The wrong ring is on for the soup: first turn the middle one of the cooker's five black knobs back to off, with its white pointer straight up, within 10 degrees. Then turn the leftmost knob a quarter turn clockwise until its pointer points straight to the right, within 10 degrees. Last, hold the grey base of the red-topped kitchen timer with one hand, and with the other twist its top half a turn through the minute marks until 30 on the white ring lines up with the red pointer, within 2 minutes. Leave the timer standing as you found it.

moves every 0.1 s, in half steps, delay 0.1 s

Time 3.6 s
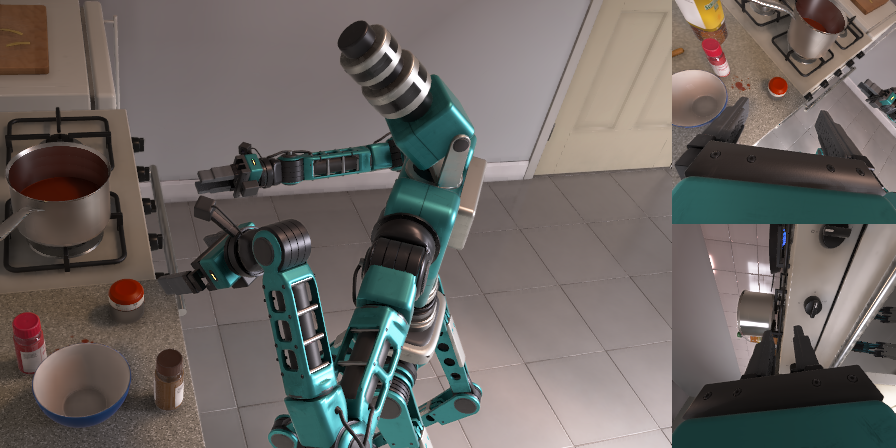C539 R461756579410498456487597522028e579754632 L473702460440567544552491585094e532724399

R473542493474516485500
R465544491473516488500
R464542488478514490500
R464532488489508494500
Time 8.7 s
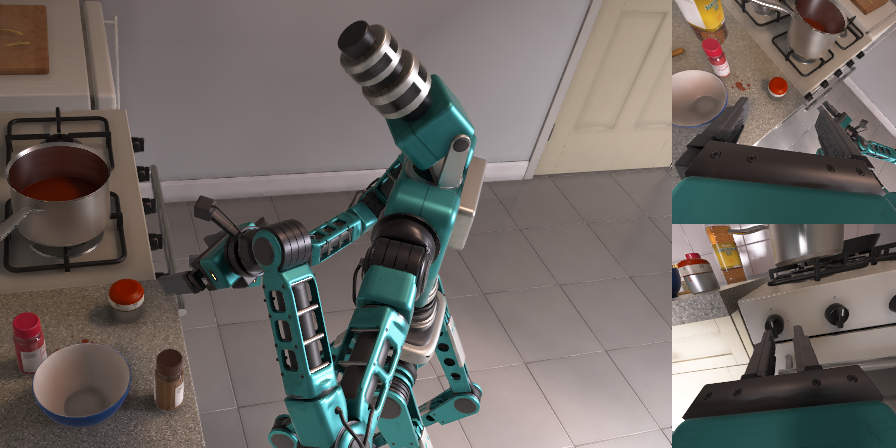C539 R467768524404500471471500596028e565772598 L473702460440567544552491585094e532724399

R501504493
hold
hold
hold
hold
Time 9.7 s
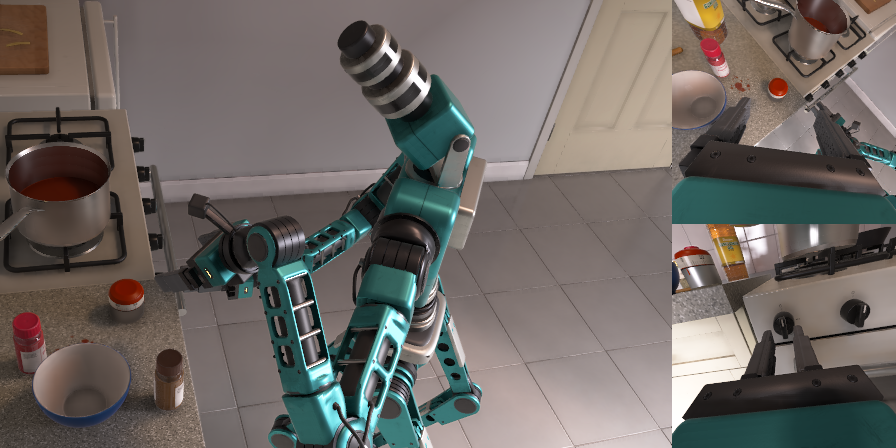C539 R461769519404500470470500596028e560772592 L470702461441568543550490586085e532720398

R473500493 L477510512493492485500
R485498496 L480510513493492484500
L480512513493492484500
L479512512493490485500
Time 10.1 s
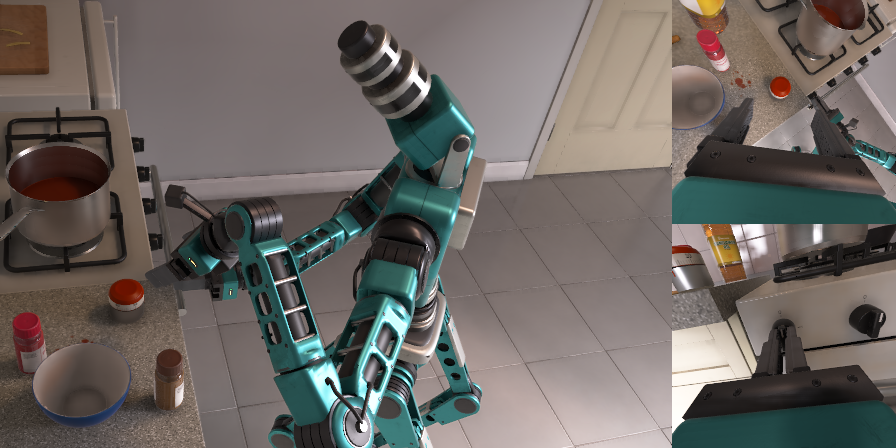C539 R455769517404500471471500596009e556771589 L465705464447577536545489589082e529707397

R500500500497500499500 L479512512493490485500
R500500500477500493500 L479512512493492484500
R500500500451500484500 L479514512493492484500
R500500500426500476500 L480514513494492483500
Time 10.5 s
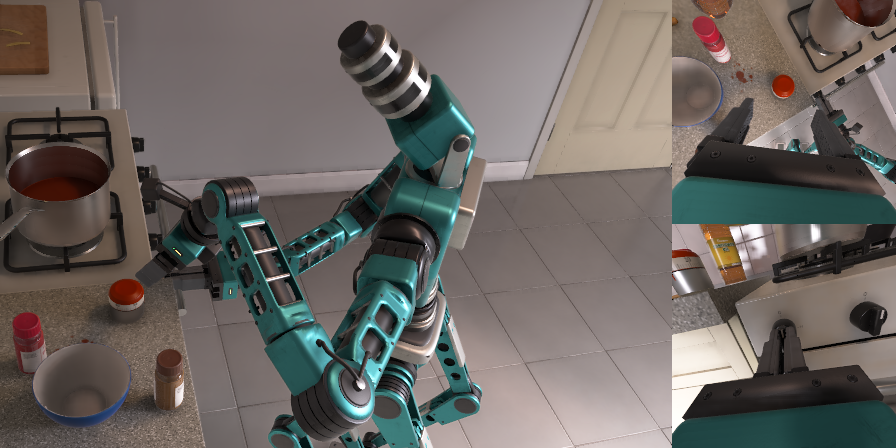C539 R455769517404500471471507595009e557771588 L461707467454585528537490592082e527691398

R500500500409500473500 L482514513494492483500
R500500500404500471500e536514458 L481514511493492484500
R500500500403500469500e518506477 L481516511493492485500
R499500498403500469500e505502491 L481516511493492485500
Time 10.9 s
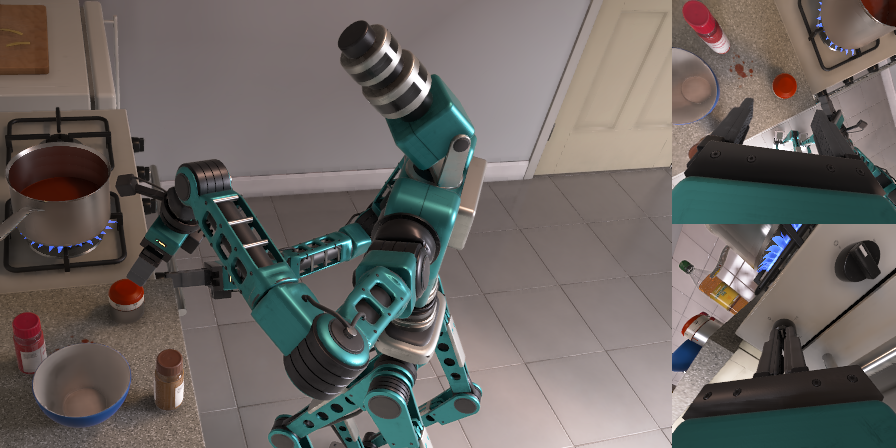C539 R455769517405500470478568570009e564774580 L456711469465591521530490595082e522677403

R499500498406500470500e501500497 L483516512493492484500
R499500498426500476500e498500501 L485518511493490484500
R499498498449500483519e501500497 L484520509493490484500
R499498498472500491500 L484520509493492484500
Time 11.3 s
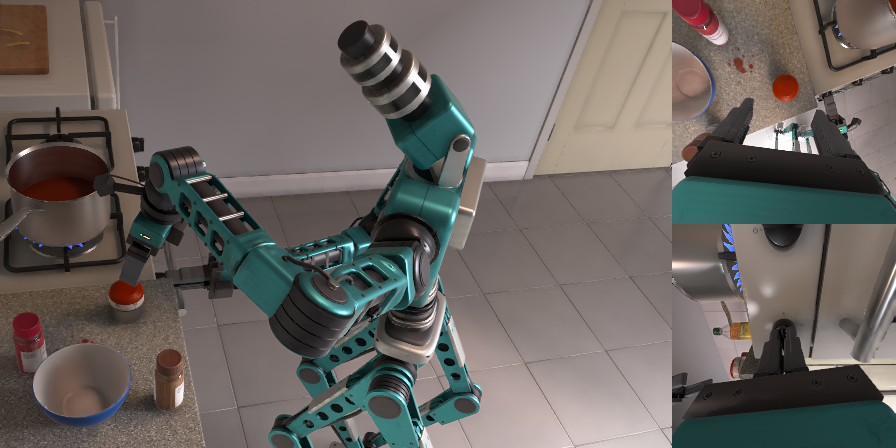C539 R455770517404500470496599511009e565775579 L452715472475596513522492597082e516668411

L484520509493492485500
L486522508493492485500
R503502501 L488524508493492484500
R513502505 L490524507493492484500
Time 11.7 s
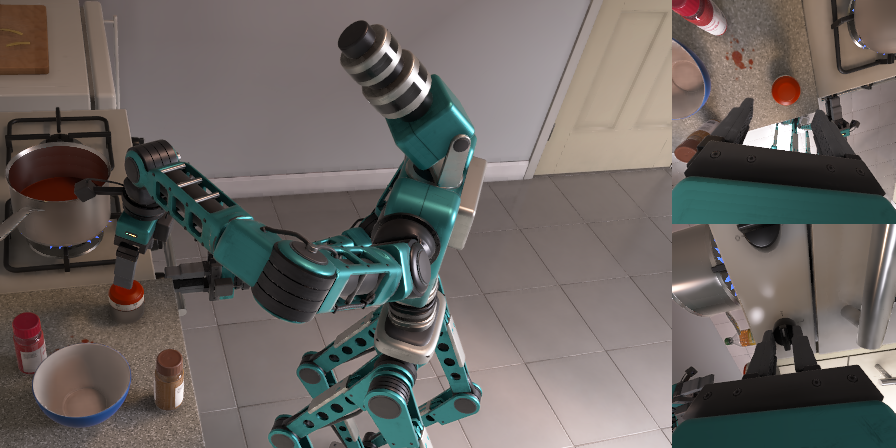C539 R455769517404500470500600499028e566775578 L449719474487599507515495599082e509663419

R524502509 L492524506493492485500
R538500512 L490528507494492487500
R548500514 L490530507496494491500
R541500513 L494524505e484512509
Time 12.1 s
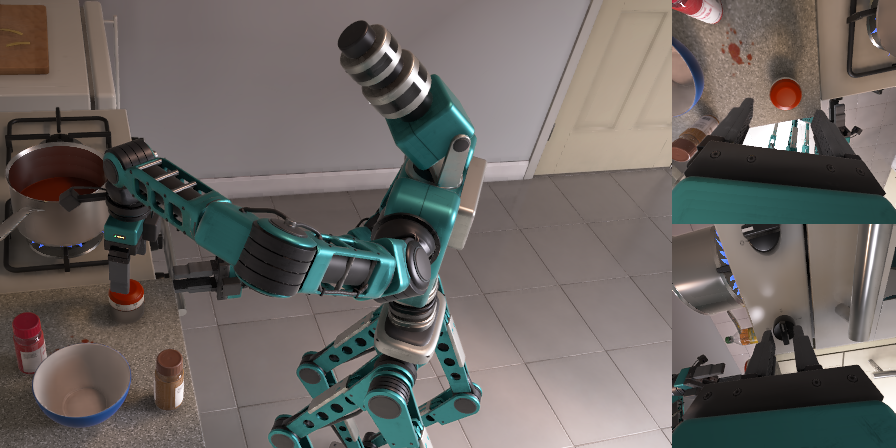C539 R460769519404500471501600499028e570776581 L447725476498600501508499600082e503662427

R528500509 L495518502
R515500504
hold
hold
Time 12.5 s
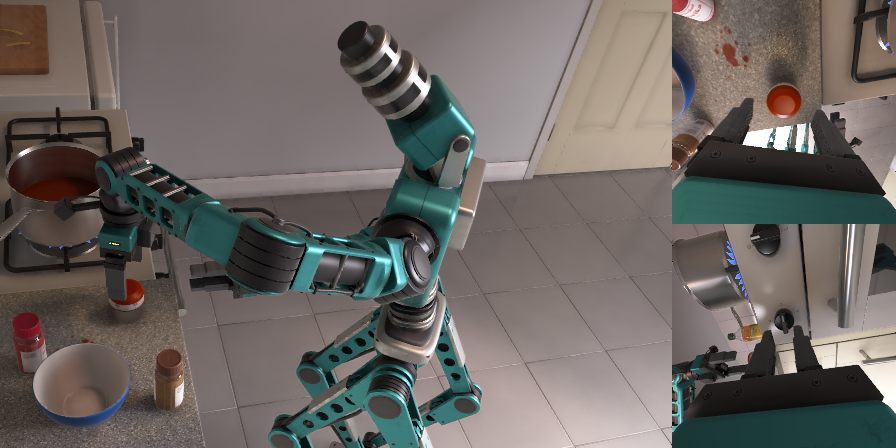C539 R467769520404500470501600499028e576777584 L446729476500600500507500600082e501664428

L500500500
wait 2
R496490491505498502540 L500514500
R493480479511496506540 L500530500
R490474474518496512540 L500542500
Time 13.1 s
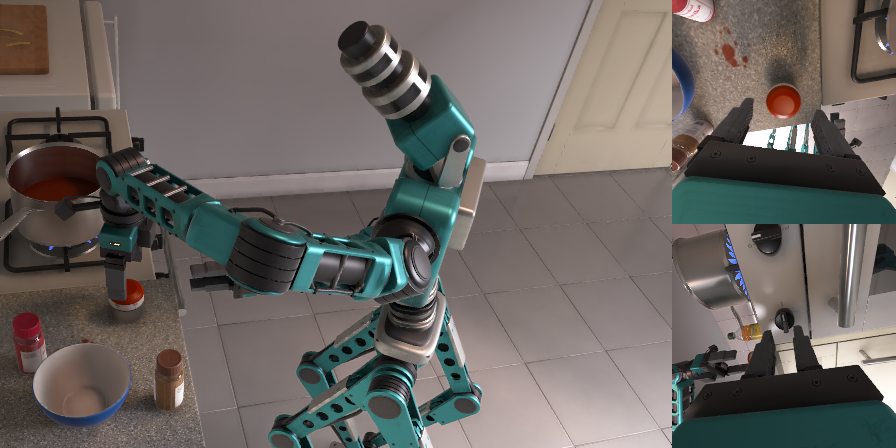C539 R467769520405500470500600501028e575776584 L446730476500600500507500600082e500664428

R490474474525494517540 L500544500500500500462
R492476473530492517539 L500536500
R493478475530492517500 L500524500
R493476475530492517500 L500512500
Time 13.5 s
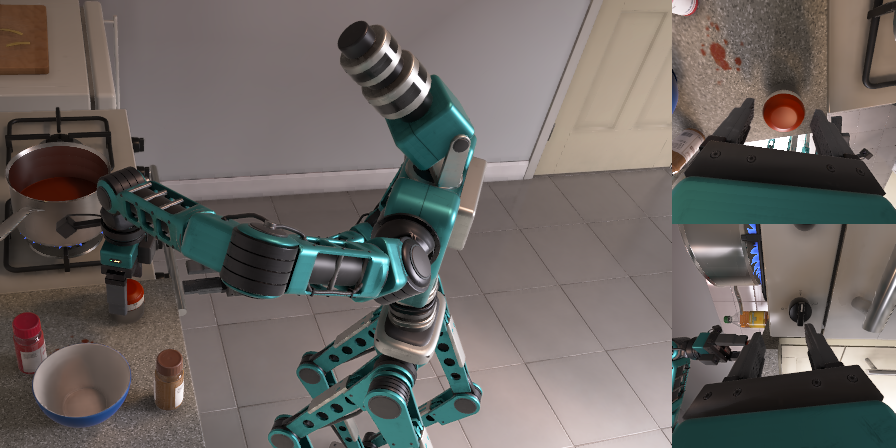C539 R465763514406495465488598518061e568775584 L446739476500600500507500600075e499667428

R493476475530492517500
R493476475530490519500
R493478475532490518500
R491478475532492517500
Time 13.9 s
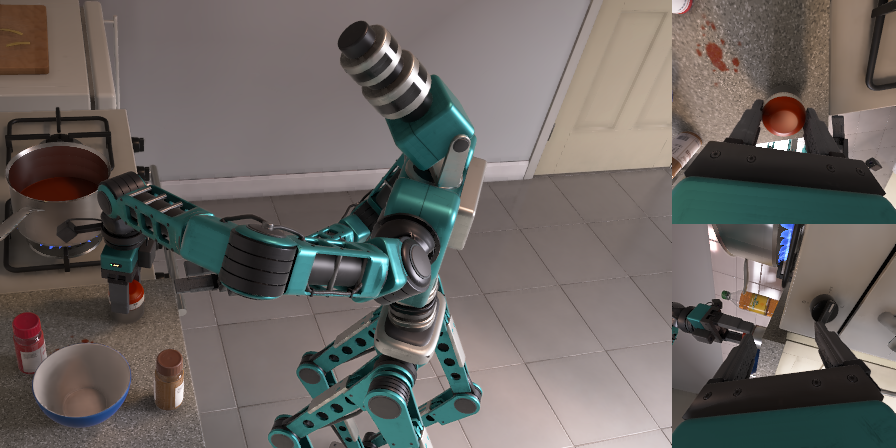C539 R463758508410491458473588539082e559772588 L446740476500600500507500600057e498667428

R491478475530492517500 L500498500
R493478475530492517500 L500490500
R493478475530492517500 L500478500
R493478475530492517500 L498460501
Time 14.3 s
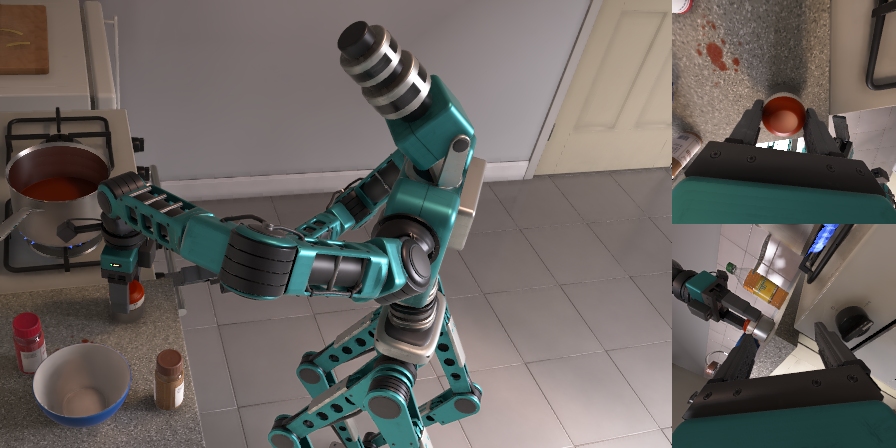C539 R461753503414491450460572556082e549767591 L446740476500600500507500600056e499667428

R493478475530492519500 L496450502
R493478475530490519500 L495456502
R491478475530490517500 L495470502
R491478475530492517500 L496484502
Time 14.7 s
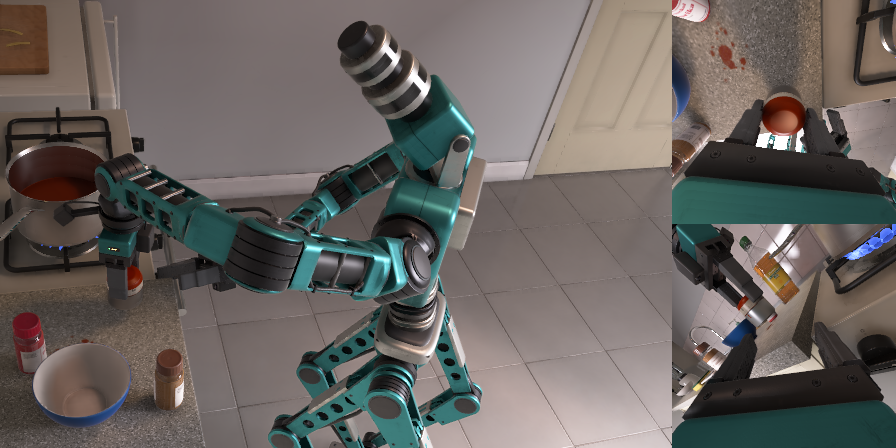C539 R460748497419491443447551568082e538760593 L445731477500600500507500600056e500664429

R488470473530492519500
R481456467530488524500
R476444460528484529500
R469432455526482534500
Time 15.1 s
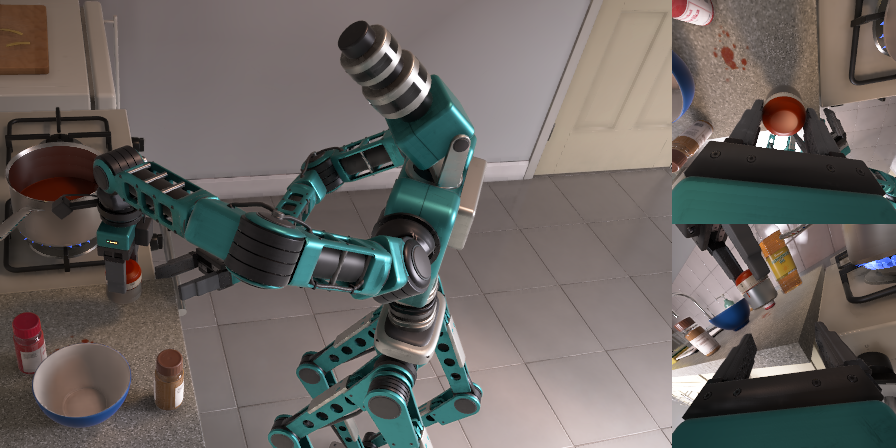C539 R460749494421502439442530576083e528749597 L444729477500600500507500600056e500663430

R483478472528486523500
R487476482521490517500
R487476482513494510500
R492486488
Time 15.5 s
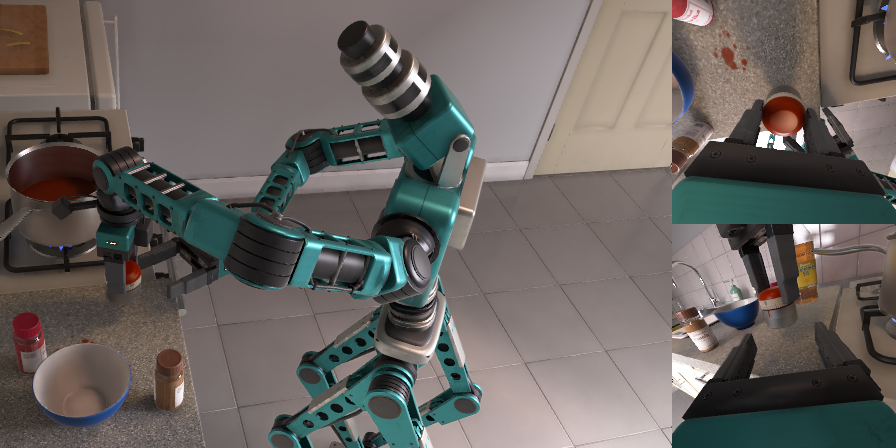C539 R454738487427500431431503573082e518735594 L444729477500600500507500600056e500663430

R500494496501500502500
hold
hold
hold
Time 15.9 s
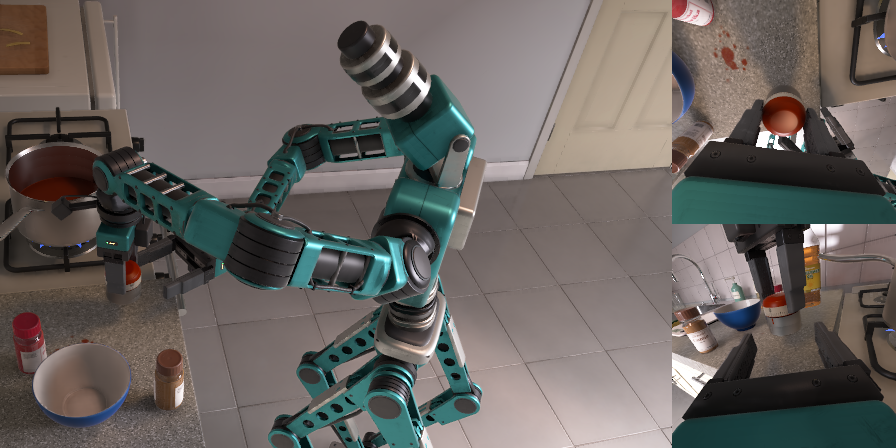C539 R453736485428500431431500572082e517732593 L444729477500600500507500600056e500663430

R489500490
R474500476
R464498464
R461498461500500500462
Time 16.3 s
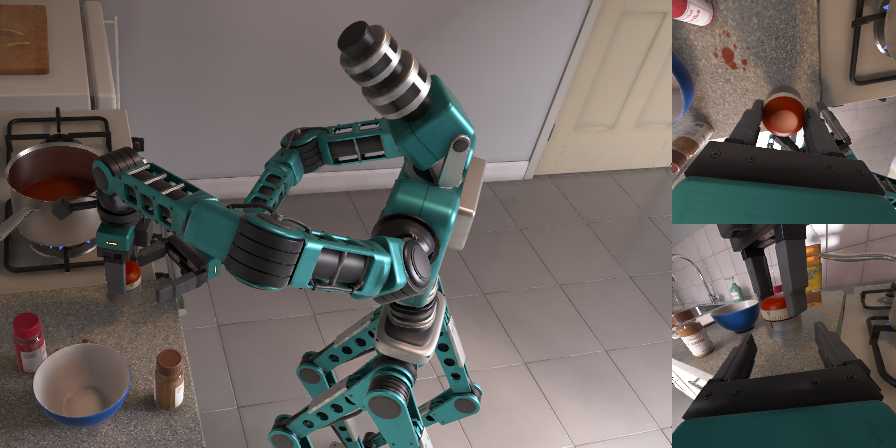C539 R450736482428500431431500572082e516732590 L444730477500600500507500600056e500663430

R468498468
R478500479
R489500490
hold
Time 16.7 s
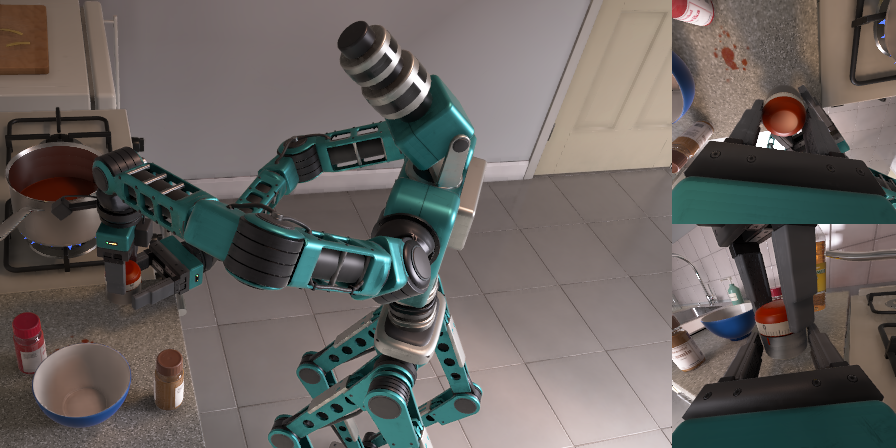C539 R443736475428500431431500572059e515732580 L444730477500600500507500600056e500663430

hold
hold
hold
L501498502500504500500
L500498500500526500500e496510495
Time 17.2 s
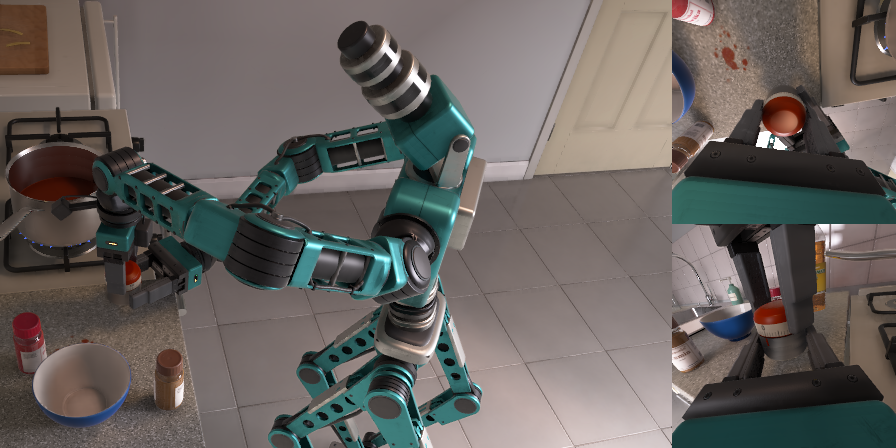C539 R443736475428500431431500572057e515732580 L444730477500600500507500600056e500663430

L500498500500554500500
L500498500500580500500
L500498500500598500500
L500498500500604500500e494518492
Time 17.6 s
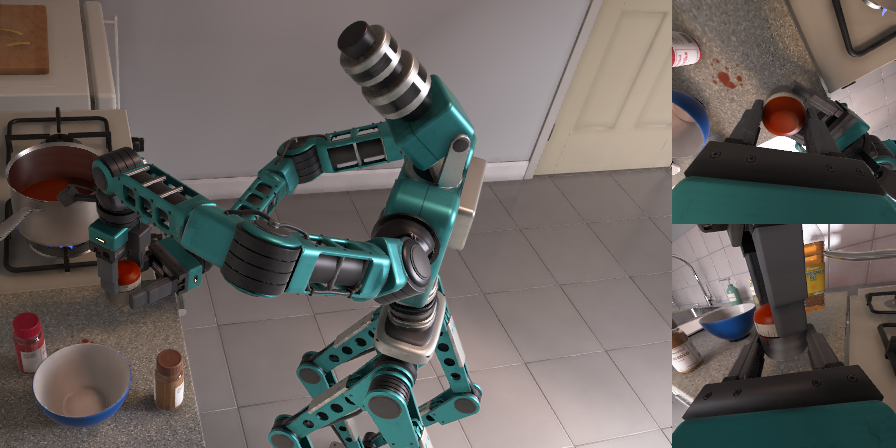C539 R443736475427500431431500573057e515732579 L444729477500600500551500586056e499665428

L500498500500606500500
L500498500501606502500
L500498500501606502500
L500498500500606500500e494516496
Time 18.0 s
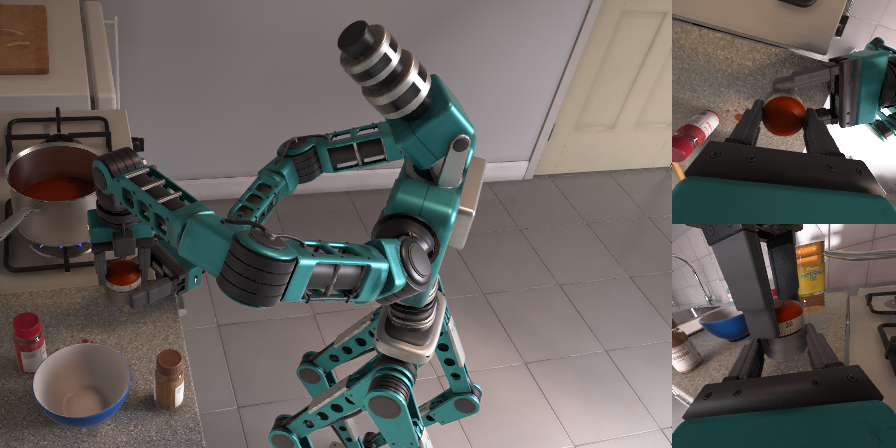C539 R443736475427500431431500573057e515732579 L444730477500600500597500524056e498669427

L500498500500606500500
L500498500501606502500
L500498500501606502500
L498498501501606502500
